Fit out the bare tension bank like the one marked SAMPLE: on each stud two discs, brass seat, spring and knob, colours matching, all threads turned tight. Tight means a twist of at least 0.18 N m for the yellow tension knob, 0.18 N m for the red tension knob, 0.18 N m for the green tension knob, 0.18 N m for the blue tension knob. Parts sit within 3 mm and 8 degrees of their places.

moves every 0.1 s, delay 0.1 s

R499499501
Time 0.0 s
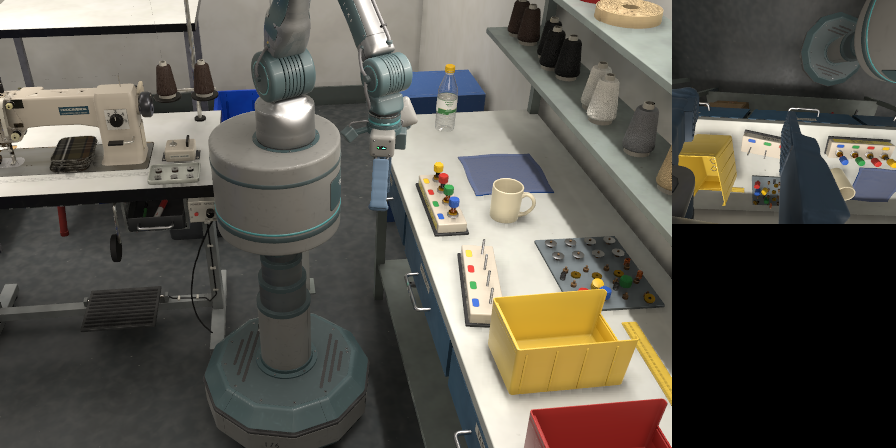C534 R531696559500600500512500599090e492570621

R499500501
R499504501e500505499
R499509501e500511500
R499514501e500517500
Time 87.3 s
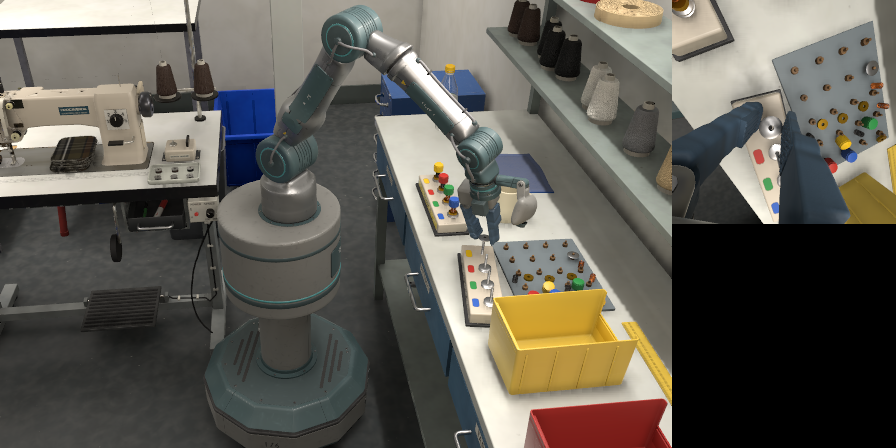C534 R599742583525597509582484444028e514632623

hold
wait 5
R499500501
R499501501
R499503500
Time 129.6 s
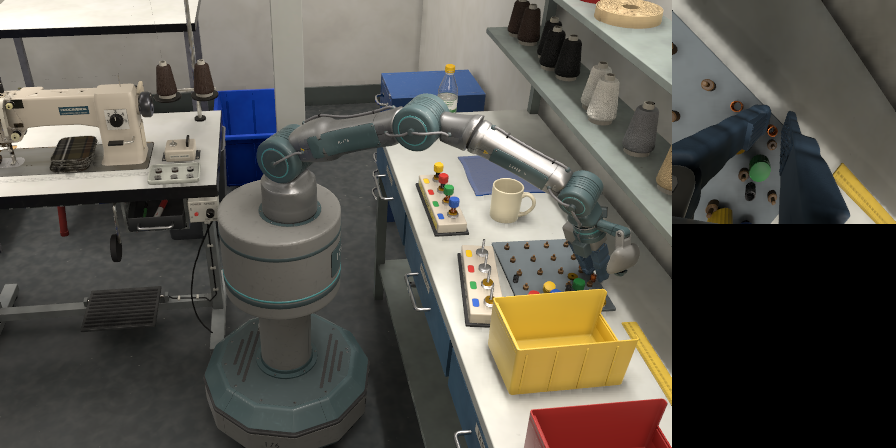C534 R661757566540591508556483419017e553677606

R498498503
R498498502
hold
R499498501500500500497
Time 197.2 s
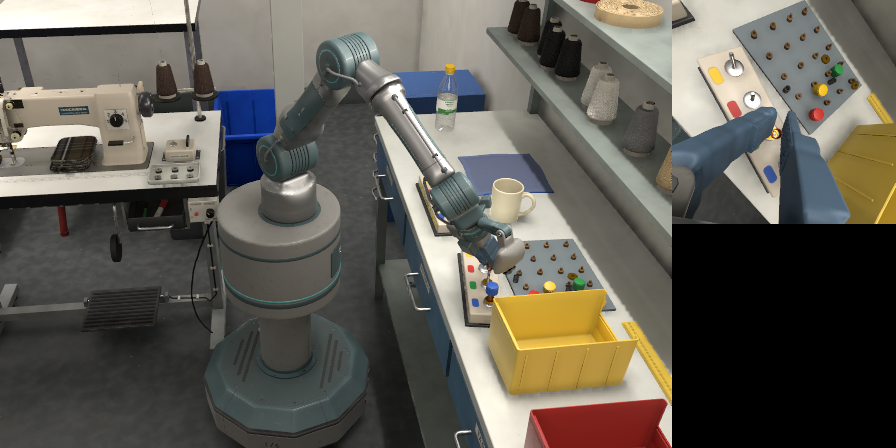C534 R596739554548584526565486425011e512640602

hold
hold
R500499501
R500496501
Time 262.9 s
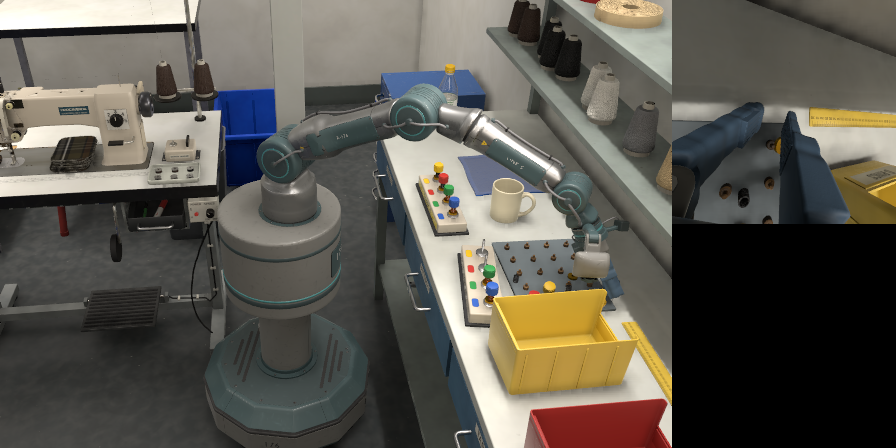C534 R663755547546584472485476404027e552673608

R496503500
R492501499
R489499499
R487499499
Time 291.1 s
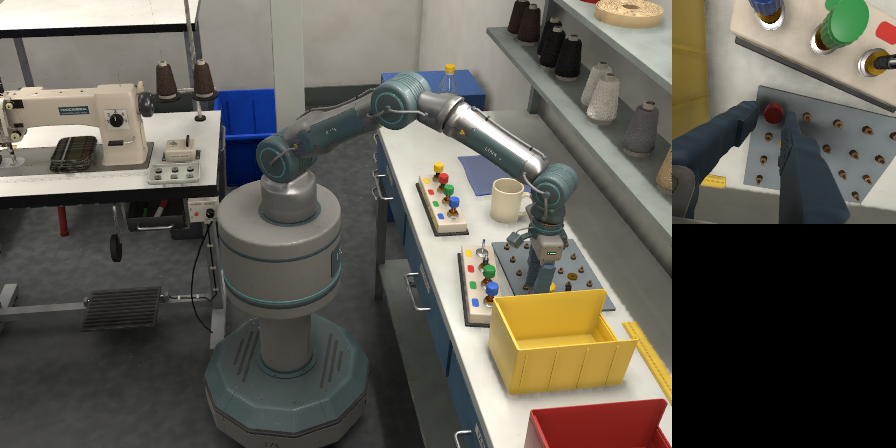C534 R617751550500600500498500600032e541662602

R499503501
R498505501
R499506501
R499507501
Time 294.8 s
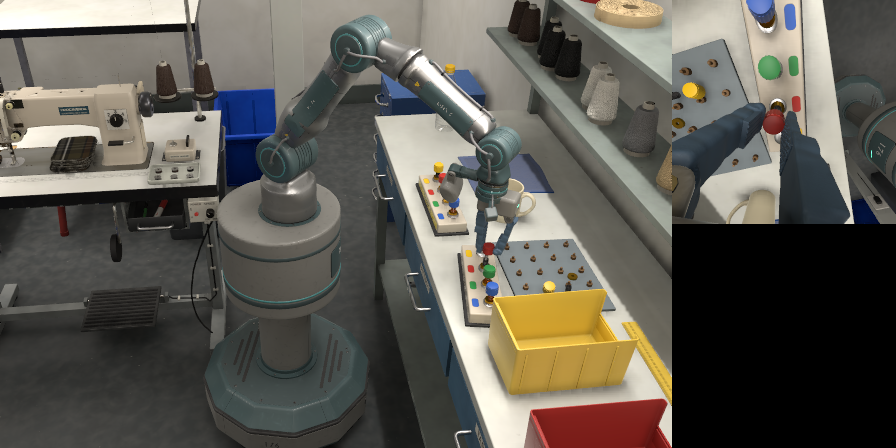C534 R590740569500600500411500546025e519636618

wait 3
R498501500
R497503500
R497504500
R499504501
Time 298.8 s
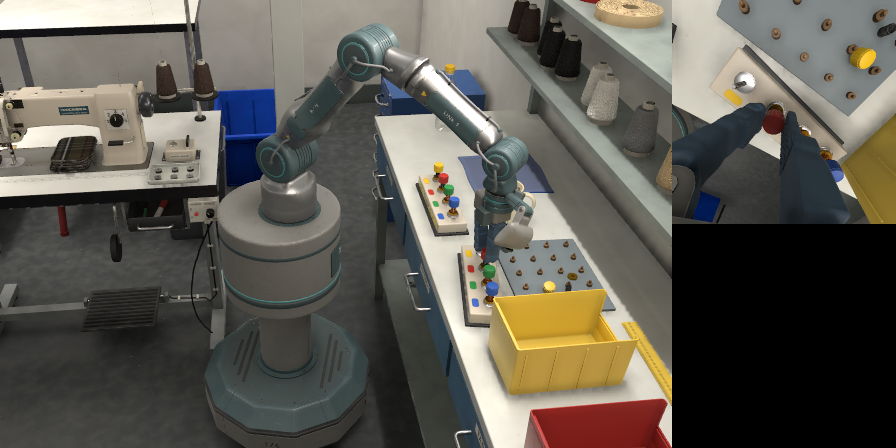C534 R594744564500600500520500402025e523640615

R493499500499548500508
R494499501500538500500
R497498502500522500500
hold
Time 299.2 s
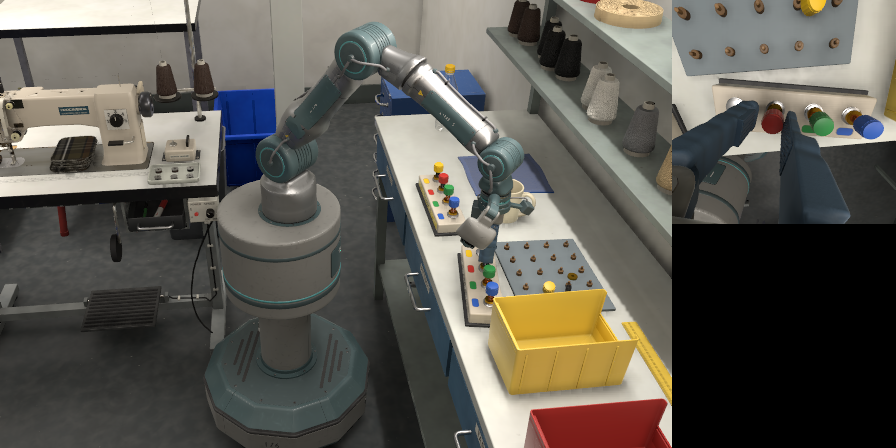C534 R592744564500600500466500406033e522639615

hold
hold
R499499501500500500500
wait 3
R500498499500484500500
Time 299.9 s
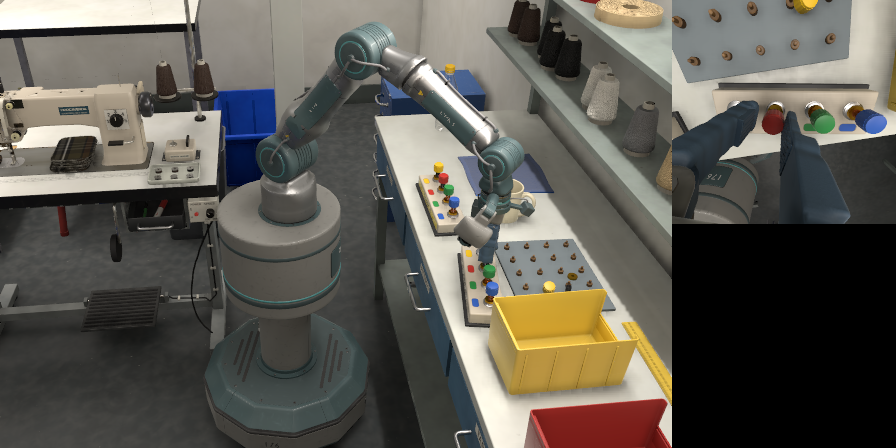C534 R592744564500600500465500406033e522639615

R502498498500467500500
R504499498500453500500
R506499501500445500500
R507499503500441500500
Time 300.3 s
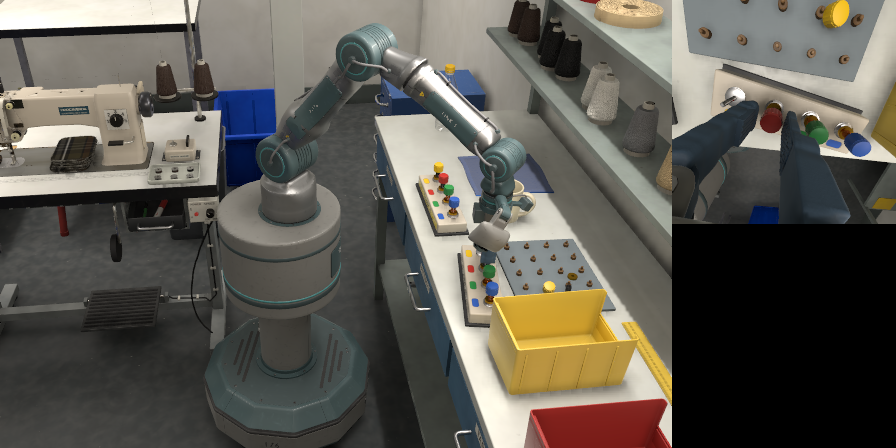C534 R593744563500600500515500401033e523640614

R507499505500440500500
R505499507500440500500
R504499508500440500500
R502498508500441500500
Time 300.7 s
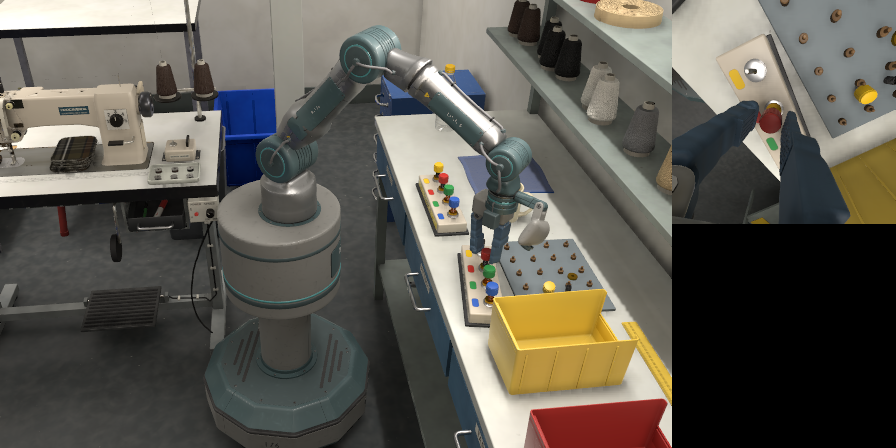C534 R596744566500600500586500448033e524641615

R501499508500441500500
R499499509500440500500
R497499509501440500500
R495498508501440500500
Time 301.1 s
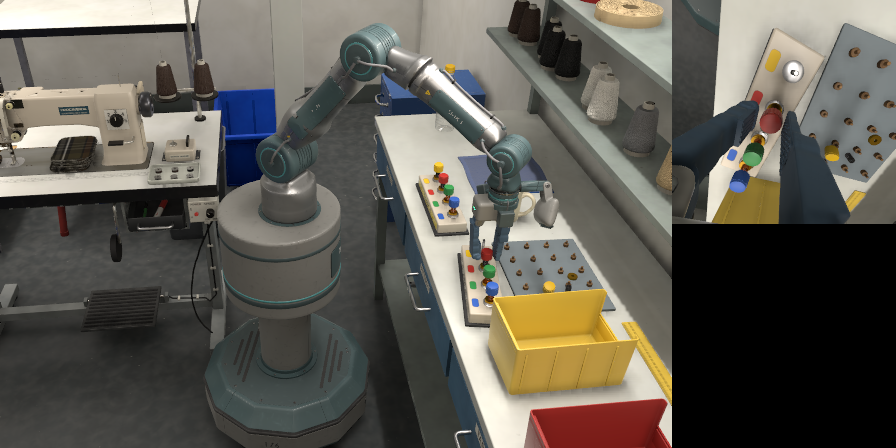C534 R596744569500600499595500532033e524640617

R494498507500440500500
R493499506500440500500
R492499504500441501500
R491499502501441501500
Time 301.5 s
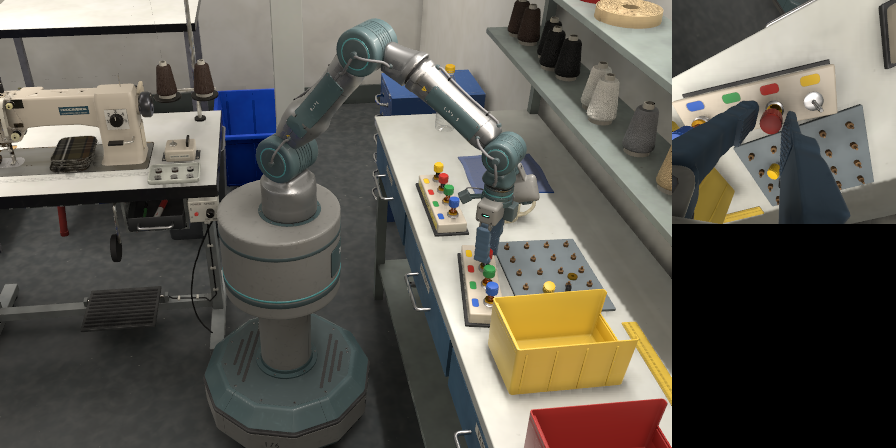C534 R594744571500600500536500593033e522638618

R491499501501440501500
R492499499500440500500
R492499498500440500500
R493499497500440501500
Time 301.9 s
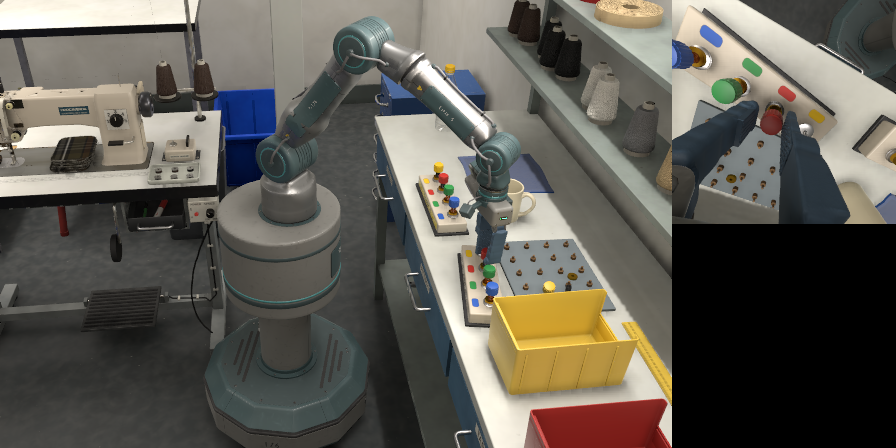C534 R591744571501600500452501588033e520637618

R494499495500440501500
R495499494500441501500
R496499493500441500500
R499499493500440500500
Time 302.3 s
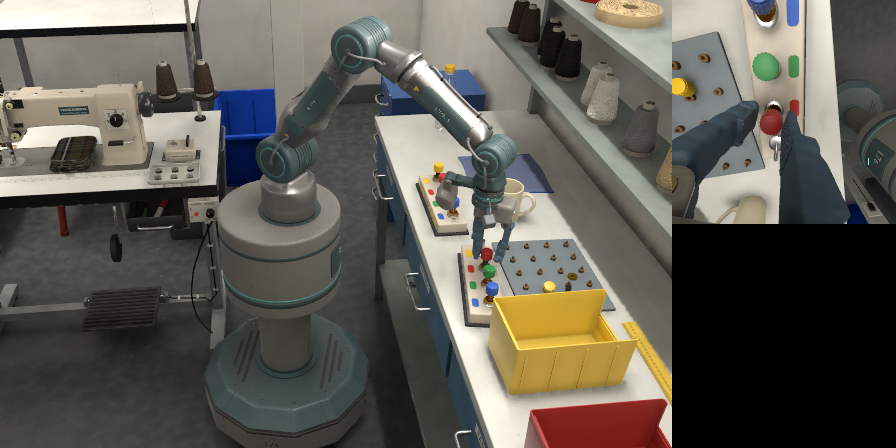C534 R589744568500600500402500520033e519637617

R501499493500441501481
R503499496500449501500
R504498498500459500500
R503498500500476500500
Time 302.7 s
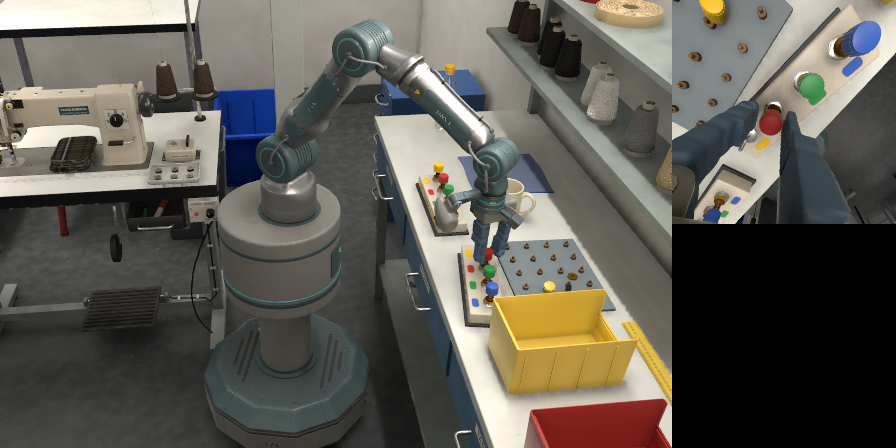C534 R590745566500600500417500445025e521638615

hold
hold
hold
hold
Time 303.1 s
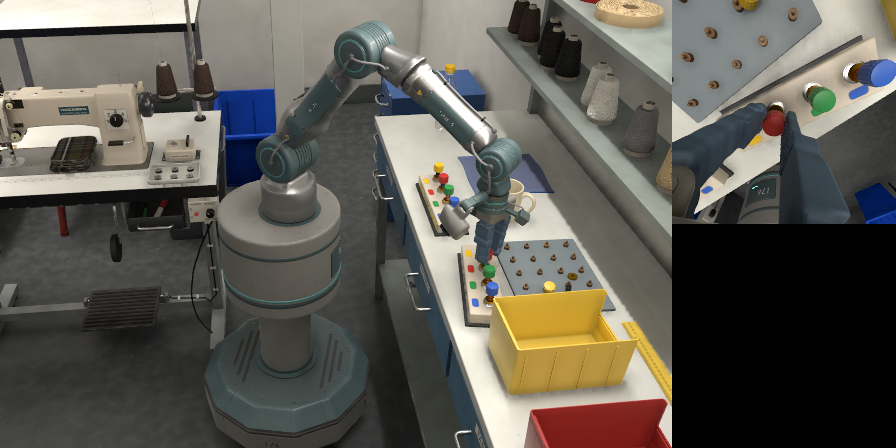C534 R590745565499600500425500434024e521638615

hold
R498498502500516499500
R497498503500533499500
R497498505499547499500
R498498506499555500500
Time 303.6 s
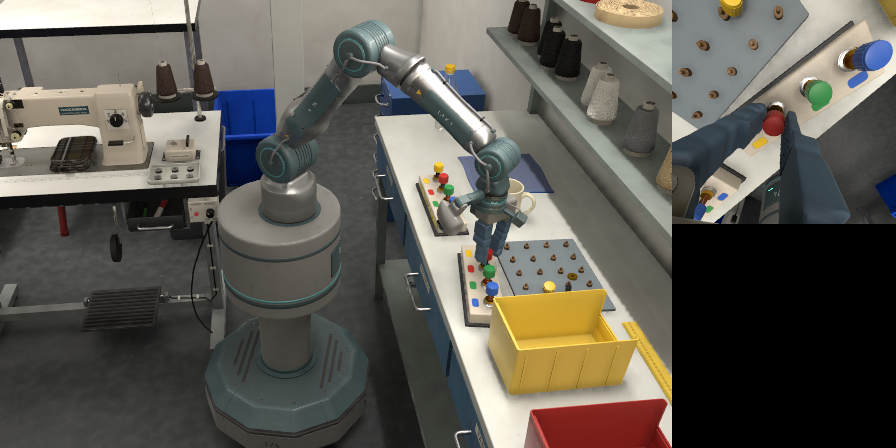C534 R590745566500600500409500459024e520638616

R499498507500559500500
R500498507500560499500
R501498506500560499500
R503498506500560499500
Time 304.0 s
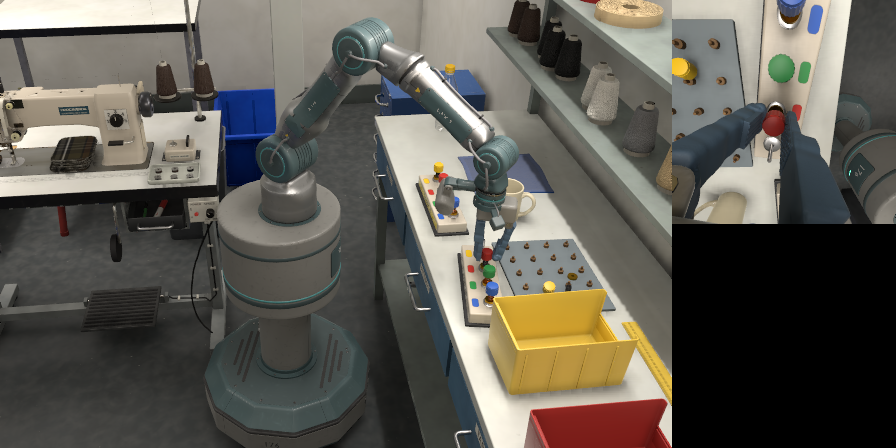C534 R590745569500600500410500543024e520637617

R504498505500560499500
R505498504500560499500
R505498503499560499500
R506498501499560499500
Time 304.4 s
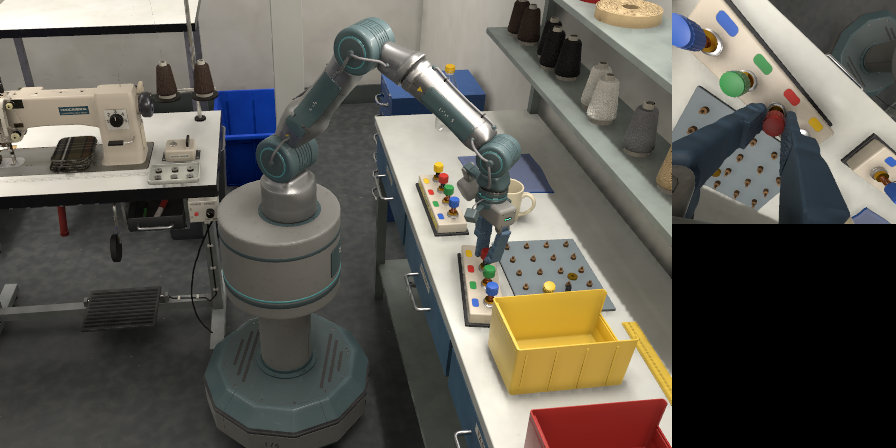C534 R592745570500600500474500597024e522638618

R506498500499559499500
R505498498499559499500
R505498497499560499500
R504498496499560499500
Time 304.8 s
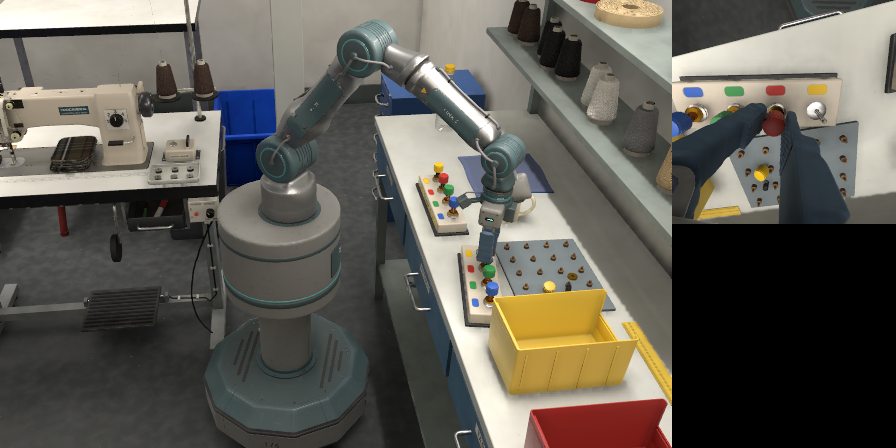C534 R594745570499600501557500582023e523639617

R503498495499560499500
R502498494498560500500
R500498494498560500500
R499498494498559500500
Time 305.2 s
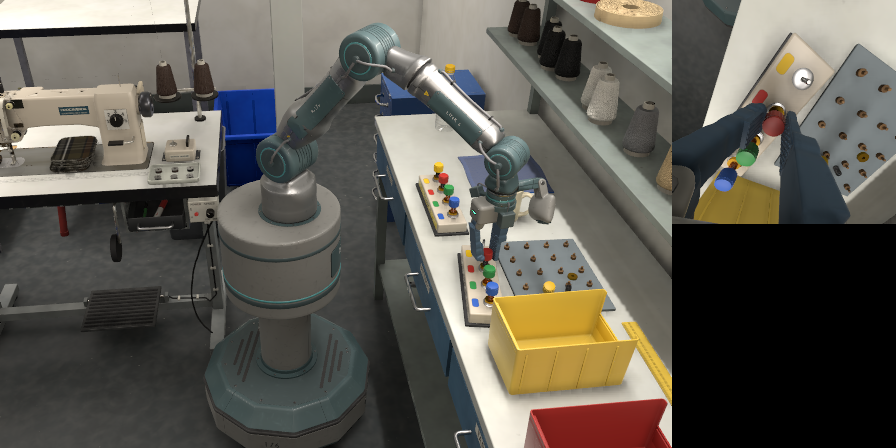C534 R596745568500600501600500509023e524640615

R497498494499559500500
R496498495499560500500
R495498495499560500500
R494498496499560500500
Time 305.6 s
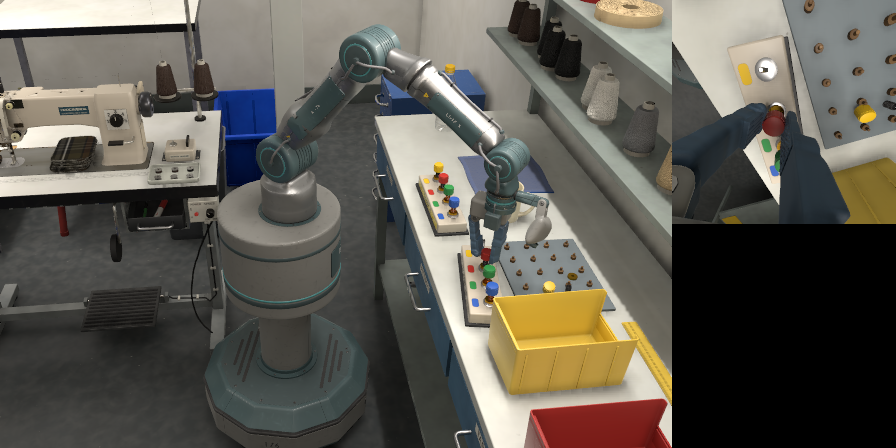C534 R595745565500600501571500429023e524640614

R493498498499560500500
R493498499499558500510
R493498500499551501500
R494498501499541501500
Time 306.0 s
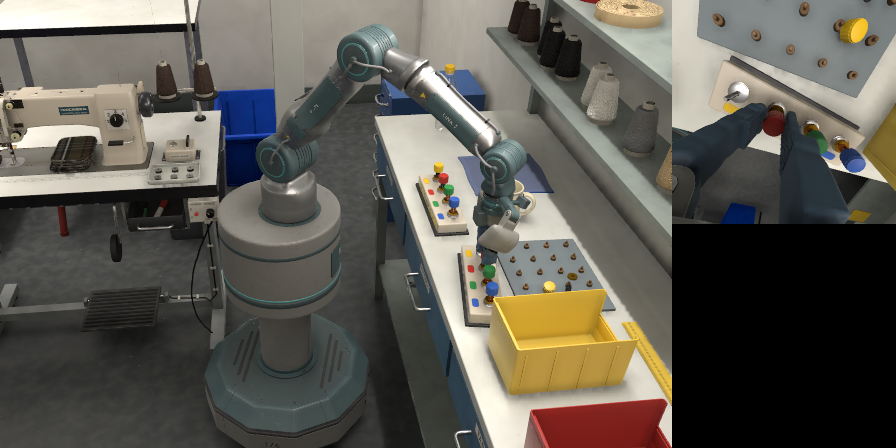C534 R593745564501600501494501400026e522640614

R496498502499524500500
hold
hold
R500499501
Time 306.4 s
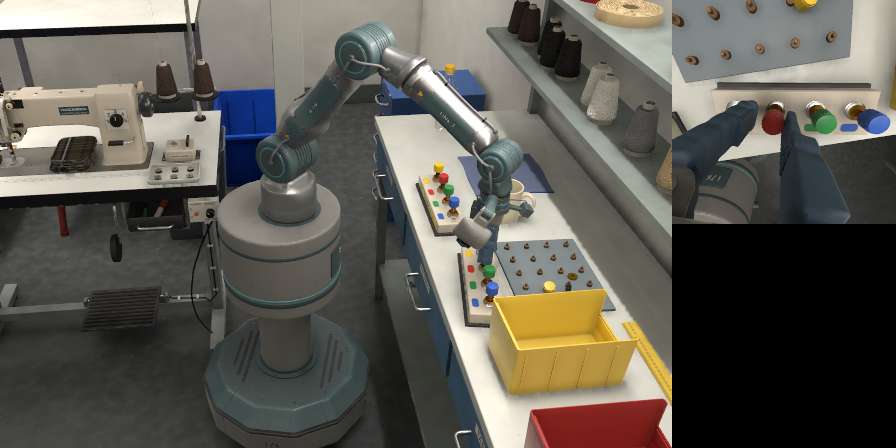C534 R591745564500600500465500406034e522639615

hold
hold
R501499499500484500500
R502499497500467500500
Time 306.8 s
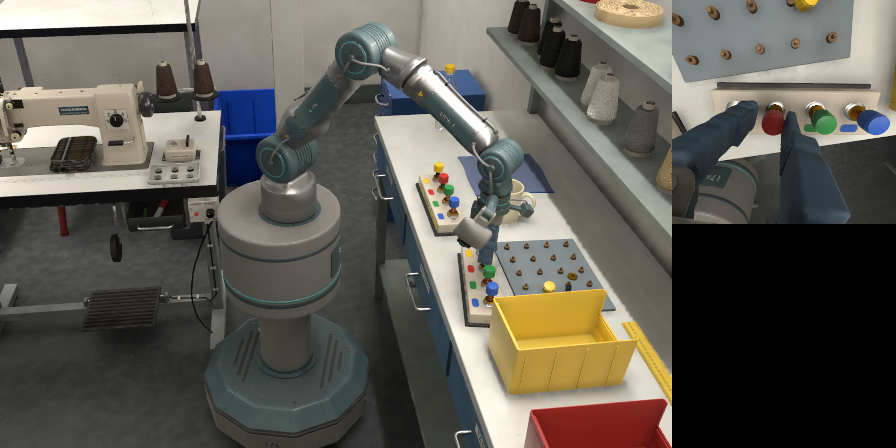C534 R592745564500600500467500406034e522639615

R504499498500453500500
R506498501500445500500
R507498504500441500500
R507499505500441500500
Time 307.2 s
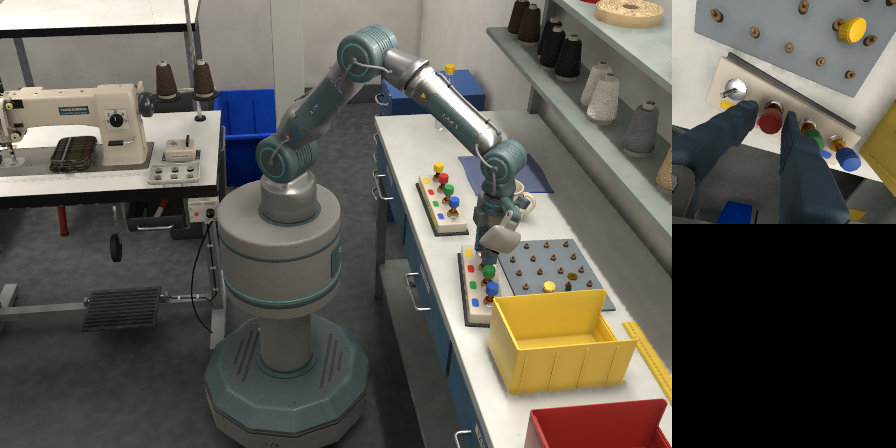C534 R594745564500600500536500407034e524640614

R505499506500441500500
R504498507500440500500
R502498508500440500500
R501498509500440500500
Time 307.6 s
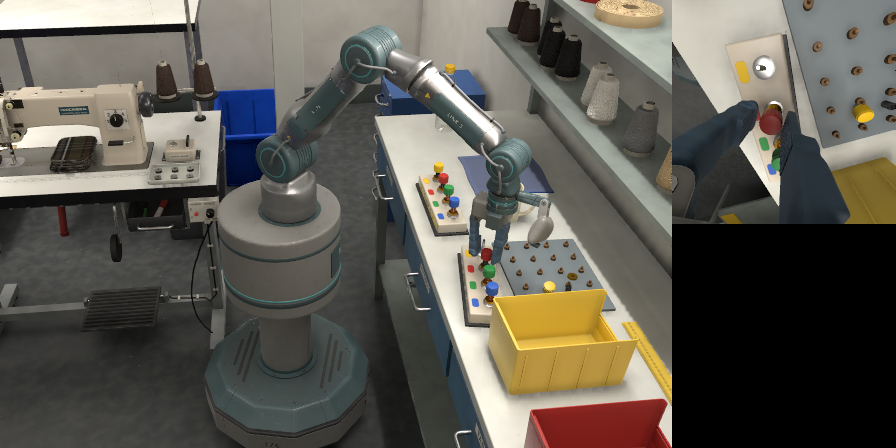C534 R596745566500600500595500468034e525641615

R499499509500440500500
R497499509501440500500
R495499508501440501500
R494498507500441501500
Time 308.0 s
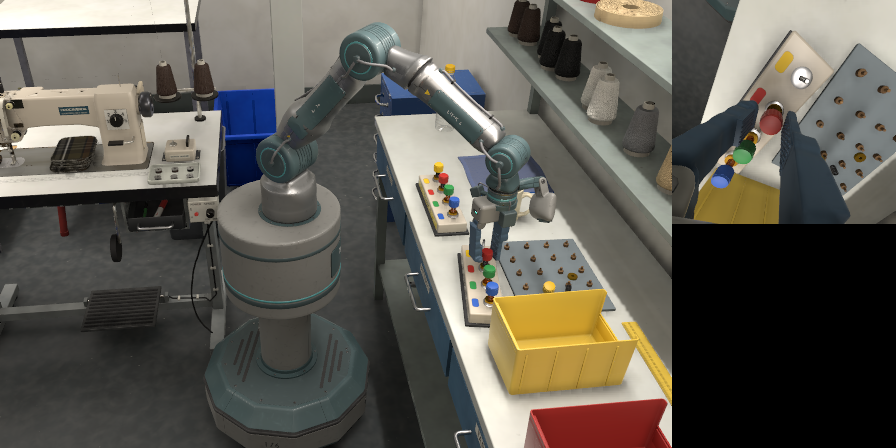C534 R596745569500600500586500552034e524639617

R493498506500441500500
R492498504501440500500
R491499502501440500500
R491499501500440501500
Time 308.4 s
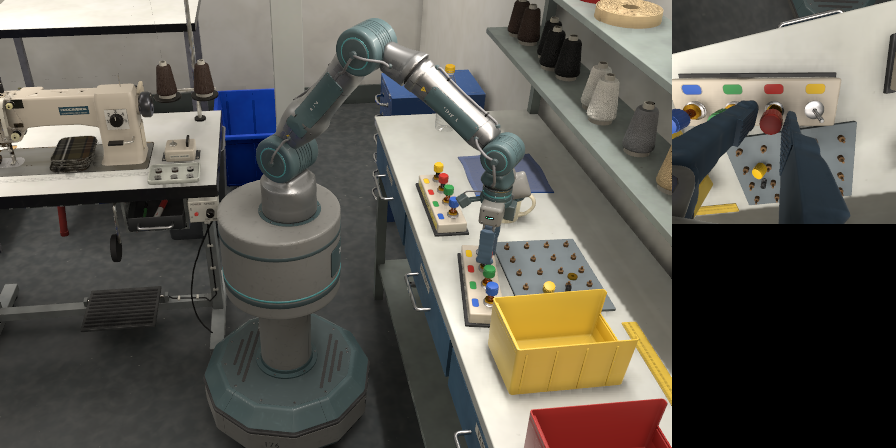C534 R593745571500600500515500599034e522638618

R492498500500440501500
R492498498500440501500
R493499496501441500500
R494499495501441500500
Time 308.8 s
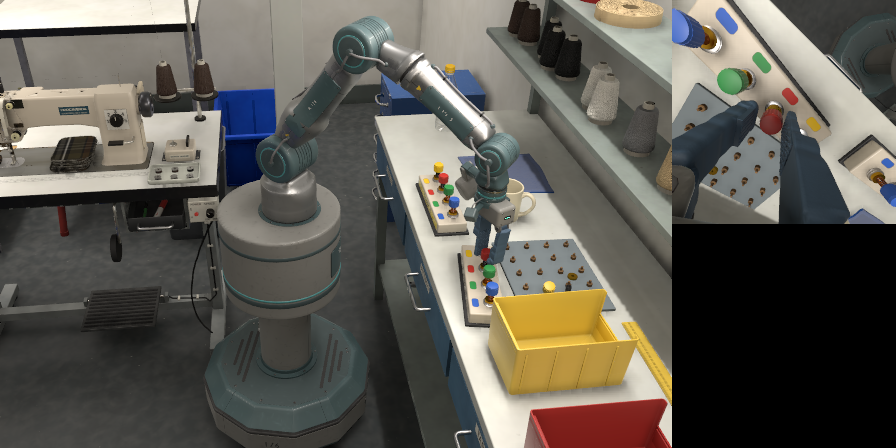C534 R590745570500600500434500575034e520637618

R495499494500440500500
R497498493500440500500
R499498493500440501500
R501499494499442501481
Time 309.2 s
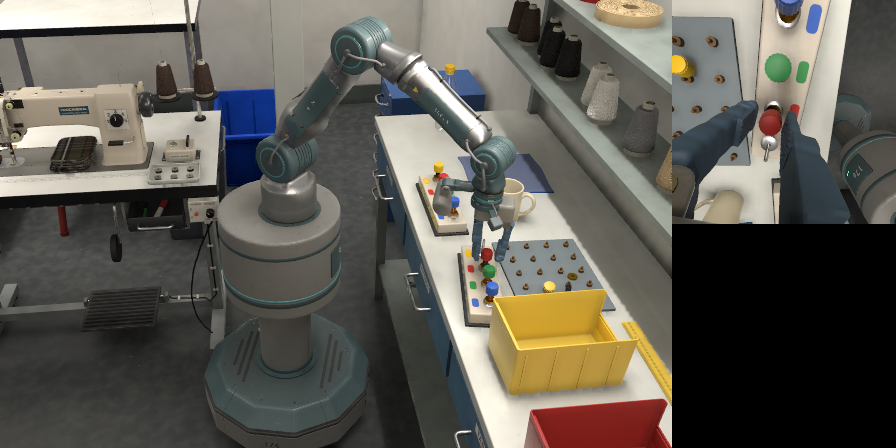C534 R589744567500600501400500499034e520637616

R503499496499449500500
R504498498500459500500
R502498499500476500500
hold
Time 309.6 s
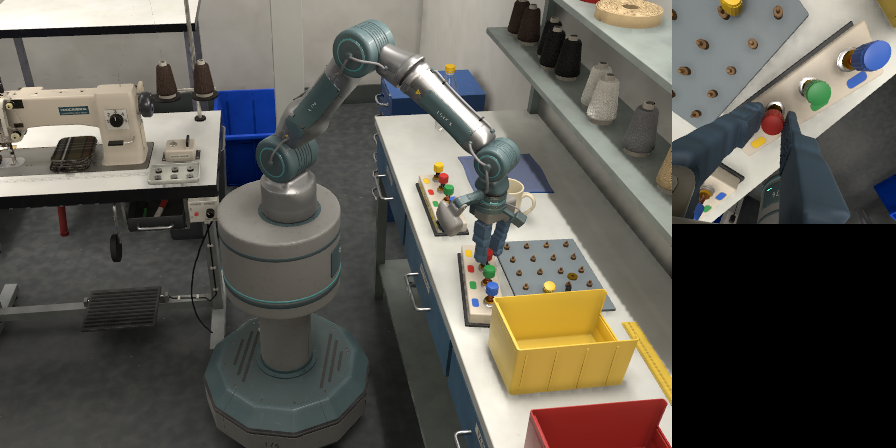C534 R590745565499600500423500436024e521638615

hold
hold
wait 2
R498498502500516499500
R497498504500533499500
